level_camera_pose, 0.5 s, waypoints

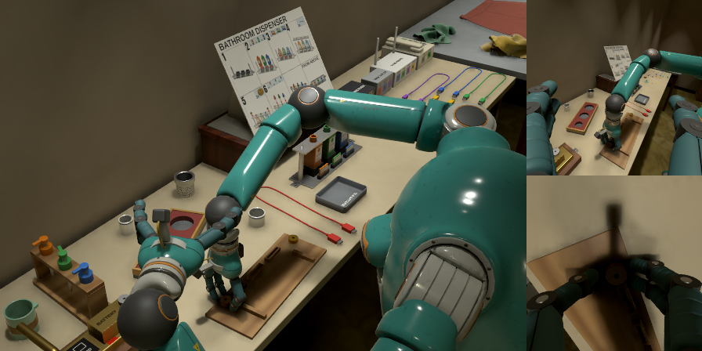R -79 942 957, -1 100 0, -64 -1 77, 36, tips 0 -27 146, 12 26 147, -12 26 146. L -115 547 737, 9 7 99, 100 -5 -8, 126, tips 0 75 145, 12 -74 147, -12 -74 147. Base. Camera 969, 0 54 84, 100 0 0
R480735489499600500436499577036t500500500i500500500m500500500 L471637434509507599600495492126t500500500i500500500m500500500 B500500500

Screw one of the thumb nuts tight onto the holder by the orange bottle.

R480735489499600501436499577012t500512500i500489500m500490500
